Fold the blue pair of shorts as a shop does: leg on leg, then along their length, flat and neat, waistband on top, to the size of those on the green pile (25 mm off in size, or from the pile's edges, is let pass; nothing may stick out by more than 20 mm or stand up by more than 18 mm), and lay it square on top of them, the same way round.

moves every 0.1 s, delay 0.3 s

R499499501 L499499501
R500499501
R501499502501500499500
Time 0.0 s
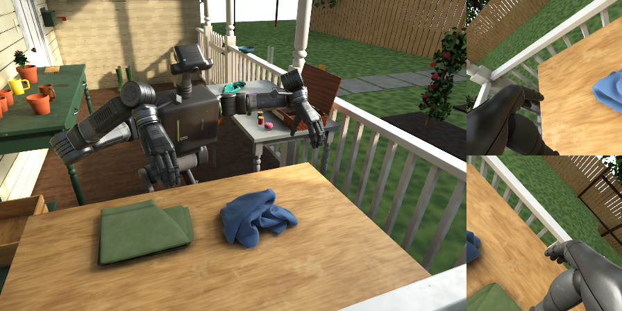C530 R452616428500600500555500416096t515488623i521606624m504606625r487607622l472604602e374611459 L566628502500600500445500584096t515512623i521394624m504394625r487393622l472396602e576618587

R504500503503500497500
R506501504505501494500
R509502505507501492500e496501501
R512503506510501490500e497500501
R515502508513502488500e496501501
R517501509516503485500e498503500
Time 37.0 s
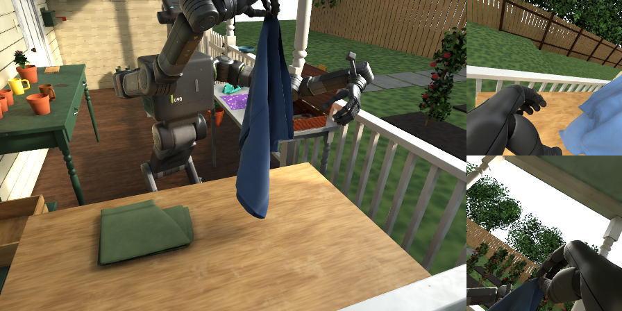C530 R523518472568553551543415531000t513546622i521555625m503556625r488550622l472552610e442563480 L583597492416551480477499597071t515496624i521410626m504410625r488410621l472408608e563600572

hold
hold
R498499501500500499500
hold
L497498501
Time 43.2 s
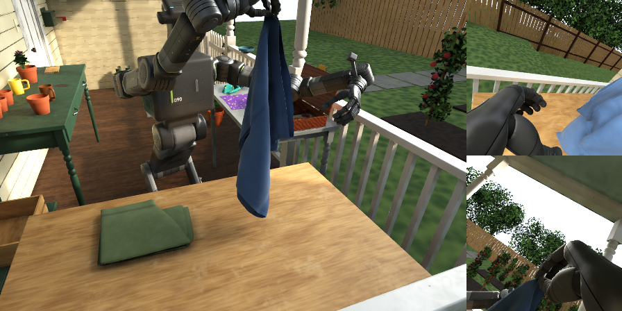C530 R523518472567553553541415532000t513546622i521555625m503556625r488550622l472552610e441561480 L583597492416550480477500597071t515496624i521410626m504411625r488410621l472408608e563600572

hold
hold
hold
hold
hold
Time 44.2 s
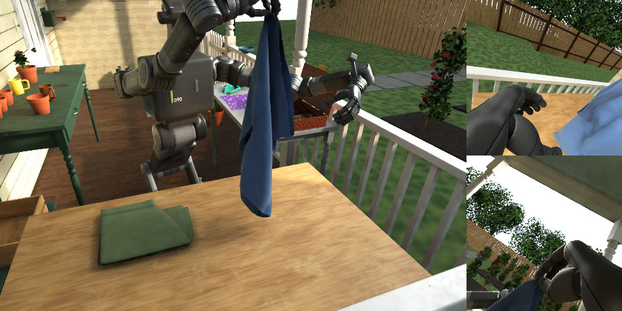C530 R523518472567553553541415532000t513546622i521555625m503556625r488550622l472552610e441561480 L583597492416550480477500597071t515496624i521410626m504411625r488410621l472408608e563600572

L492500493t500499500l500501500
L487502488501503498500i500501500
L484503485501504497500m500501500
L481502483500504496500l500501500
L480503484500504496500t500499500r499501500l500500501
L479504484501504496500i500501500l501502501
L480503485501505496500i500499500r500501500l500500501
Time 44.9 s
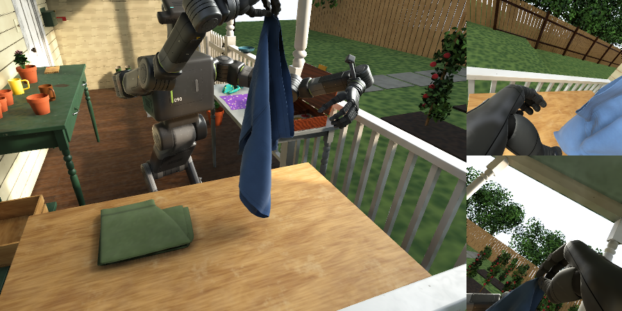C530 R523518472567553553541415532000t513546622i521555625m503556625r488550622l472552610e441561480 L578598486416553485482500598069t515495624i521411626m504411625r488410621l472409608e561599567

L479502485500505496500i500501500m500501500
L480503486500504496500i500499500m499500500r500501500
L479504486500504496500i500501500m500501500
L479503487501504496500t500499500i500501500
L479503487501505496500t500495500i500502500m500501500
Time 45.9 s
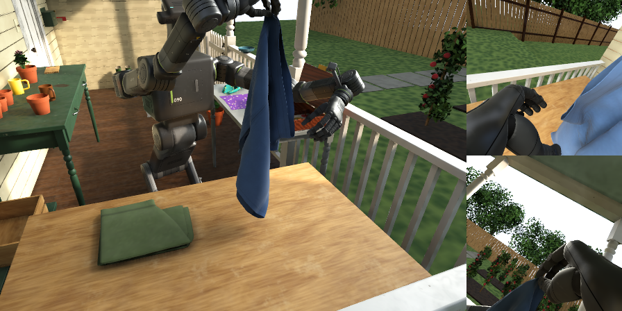C530 R523518472567553553541415532000t513546622i521555625m503556625r488550622l472552610e441561480 L559603472423564499498500600064t515492624i521413626m504413625r487412621l473411609e554599556

L474502501500508499500t500495500m500501500
L475502502500507499500t500499500m500501500
L481502502500505499500t500496500i500502500m500501500r500501500l500501500
L486501502500504499500t500501500i500501500e500501500
L492500502
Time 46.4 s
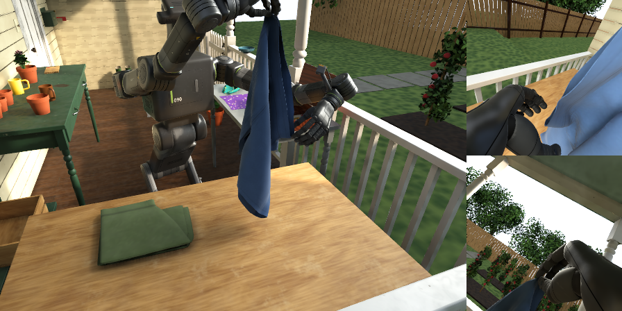C530 R523518472567553553541415532000t513546622i521555625m503556625r488550622l472552610e441561480 L547605470425566510512499599060t515490624i521415625m504415625r487414621l473412609e551602552

Lt500502500
hold
hold
hold
hold
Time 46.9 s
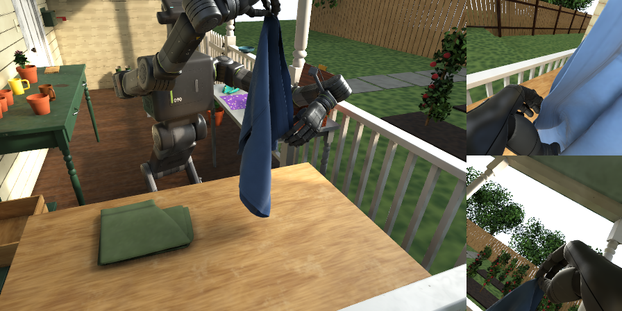C530 R523518472567553553541415532000t513546622i521555625m503555625r488550622l472552610e441561480 L543606471427567513517499599060t515490624i521416625m504416625r487415621l472413609e551603553

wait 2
Lt500497500i500502500m500503500r500503500l500502500
Lt500492500i500503500m500502500
Lt500498500i500502500m500502500
Lt500492500i500504500m500503500l500501500
Lt500499500r500503500l500502500
Lt500496500m500501500l500503500
Lt501490498i500506499m500504499r500505500l500505500
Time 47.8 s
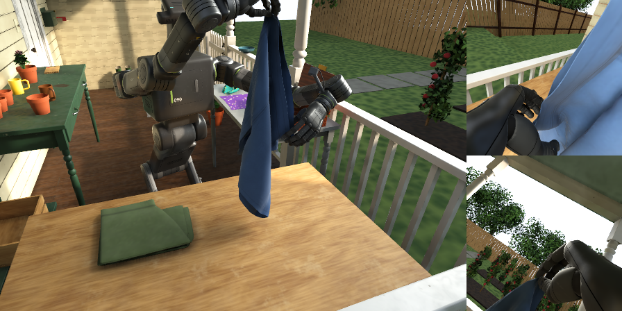C530 R523518472567553553541415532000t513546622i521555625m503556625r488550622l472552610e441561480 L543606471427567513517499599053t515486624i521418626m504418625r487418621l473415610e551603553

Lt500499500i500501500m500501500l500503500
Lt500491499i500506500m500504500l500502500
Lt499505501i501499501
Lt500502500i501502500r500503500l500502500
Lt500501500i500502500r500506500l500507500
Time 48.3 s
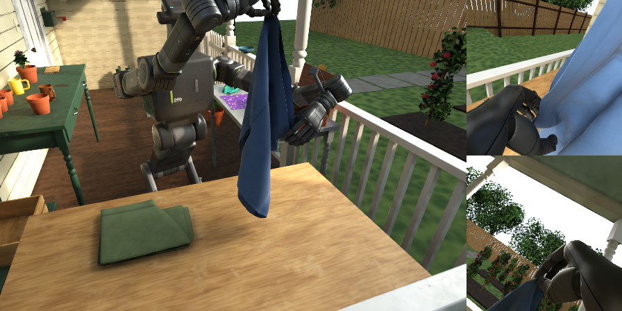C530 R523518472567553553541415532000t513546622i521555625m503556625r488550622l472552610e441561480 L543606471427567513517499599041t516478624i521424625m504422625r487423621l473421610e551603553

Lt500498500i500504500m500503500r500503500l500501500
Lt500500501i500501500m500501500r500505500l500504500
Lt501490499i500506499m500503500r500504500l500504500
Lt500499500i500501500r500501500l500501500
Lt500494499i500504500r500503500l500504500
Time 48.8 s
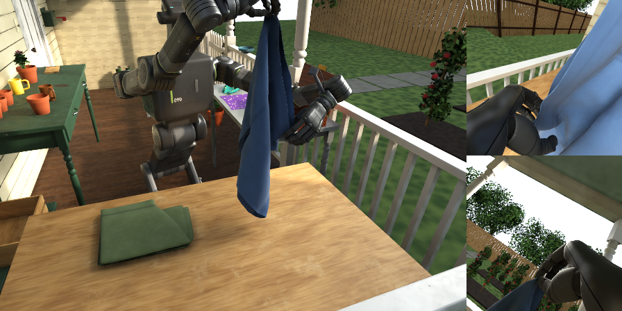C530 R523518472567553553541415532000t513546622i521555625m503556625r488550622l472552610e441561480 L543606471427567513517499599036t515478624i521428626m504426625r487428621l472424610e551603553

Lt501485496i500509498m500505499r500504500l500505500
Lt499500500i500502500m500504500r500501500l500502500
Lt500494499i500504499m500503500r500503500l500504500
Lt500492498i500505499m500503499r500504500l500504500
Lt502479493i499512497m500506498
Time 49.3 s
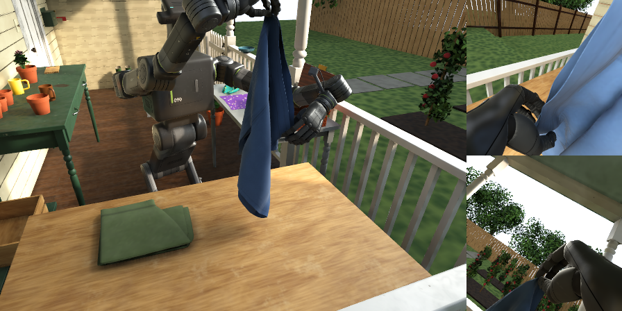C530 R523518472567553553541415532000t513546622i521555625m503556625r488550622l472552610e441561480 L543606471427567513517499599018t516466622i521436624m504430625r487433621l472431610e551603553

Lt503475489i499515495m500508497r500503500l500503499
Lt503477488i499514494m500509497r500503500l500503499
Lt503478488i499515494m500507498r500503500l500503500
Lt504477488i500517494m500506499r500503500l500503500
Lm500506499r500503500
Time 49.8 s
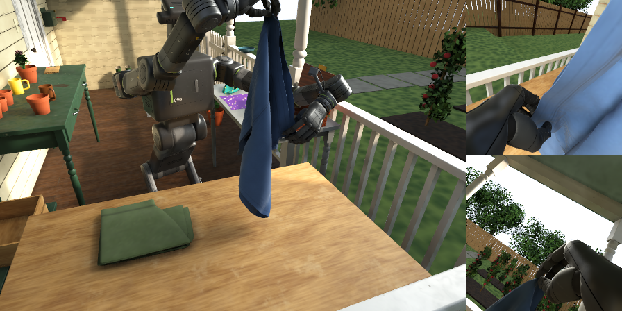C530 R523518472567553553541415532000t513546622i521555625m503556625r488550622l472552610e441561480 L543606471427567513517499599001t516456620i521441623m504438623r487437621l472436609e551603553

Lt504476487i500519493m500507498r500503500l500503500
Lt504476487i498520492m501508498r500503500l500503500
Li497521492r500503500l500503500
Lt503476486m501507497
Lt503476486i495522491m500508497r500502500l500502500
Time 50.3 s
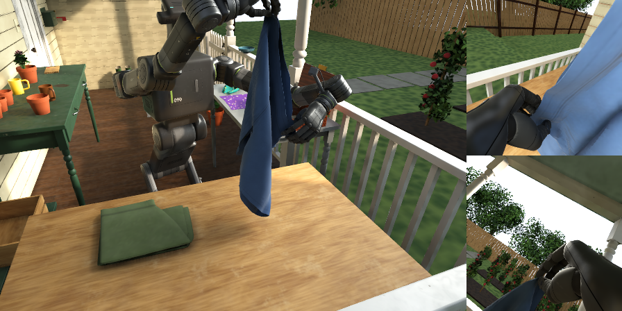C530 R523518472567553553541415532000t513546622i521555625m503556625r488550622l472552610e441561480 L543606471427567513517499599000t516454620i523441625m504441623r487442622l472439609e551603553

Lm500509497r500502500l500502500
Lt504475486
Li496523490m501509496r500502500l501502500
Lt505474485
Li496524490m501510496
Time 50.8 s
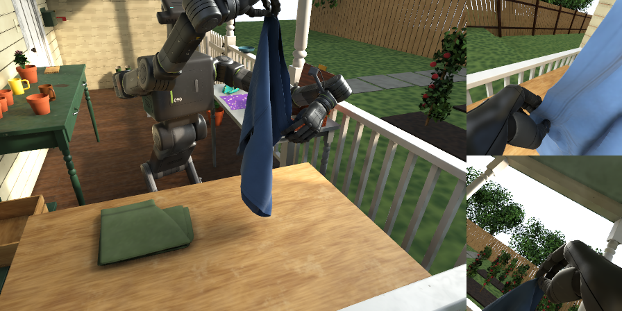C530 R523518472567553553541415532000t513546622i521555625m503556625r488550622l472552610e441561480 L543606471427567513517499599000t515452620i523441626m504442624r487446622l472444609e551603553

Lr500501500l500501500
hold
Lt504473484i496525489m500510495r500501500l500501500
Lr500501500l500501500
Lm500510495
